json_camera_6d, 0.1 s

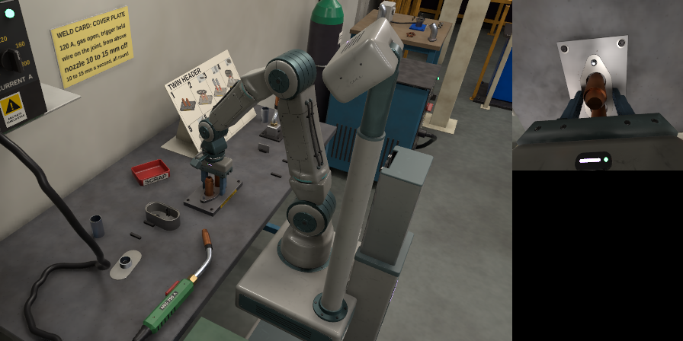R -137 57 1398, -5 82 58, -89 -30 35, 54. Base. Camera 892, 5 -81 -58
{"arm": {"position": [-0.137, 0.057, 1.398], "rotation": [-0.462, 0.491, -0.738, -0.885, -0.304, 0.352], "gripper": 0.054}, "base": [0.000, 0.000, 0.000]}

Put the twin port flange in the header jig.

{"arm": {"position": [-0.137, 0.058, 1.399], "rotation": [-0.462, 0.491, -0.738, -0.885, -0.304, 0.352], "gripper": 0.066}, "base": [0.000, 0.000, 0.000]}
